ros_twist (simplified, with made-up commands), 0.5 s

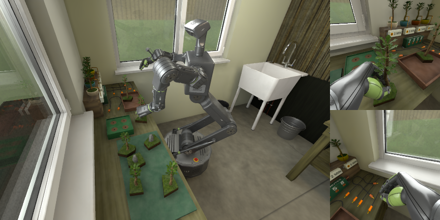R 486 -260 215, 50 33 -80, 54 -84 0, 0, tips 16 43 124, 24 53 125, 6 50 125, -10 41 61, -21 40 55. L 395 220 64, 16 -56 -81, -96 -27 -1, 8, tips 15 -34 125, 24 -57 125, 7 -56 126, -10 -40 66, -22 -39 60. Base. Camera 192 1078 707, 4 -82 -58, -100 -7 3

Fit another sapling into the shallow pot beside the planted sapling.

right_twist: {linear: {x: 0.000, y: 0.000, z: 0.000}, angular: {x: 0.00, y: 0.00, z: 0.00}}
right_gripper: {position: 0.000}
right_thumb: {thumb_x: 0.000, thumb_y: 0.000, thumb_z: 0.000}
right_index: {index_x: 0.000, index_y: 0.000, index_z: 0.000}
right_middle: {middle_x: 0.000, middle_y: 0.000, middle_z: 0.000}
right_ring: {ring_x: 0.000, ring_y: 0.000, ring_z: 0.000}
right_little: {little_x: 0.000, little_y: 0.000, little_z: 0.000}
left_twist: {linear: {x: 0.001, y: 0.000, z: 0.014}, angular: {x: 0.00, y: 0.00, z: 0.00}}
left_gripper: {position: 0.000}
left_thumb: {thumb_x: 0.002, thumb_y: -0.026, thumb_z: -0.007}
left_index: {index_x: 0.000, index_y: 0.009, index_z: -0.004}
left_middle: {middle_x: -0.001, middle_y: 0.012, middle_z: -0.004}
left_ring: {ring_x: 0.000, ring_y: 0.000, ring_z: -0.010}
left_little: {little_x: 0.003, little_y: -0.003, little_z: -0.011}
cmd_vel: {linear: {x: 0.000, y: 0.000}, angular: {z: 0.000}}
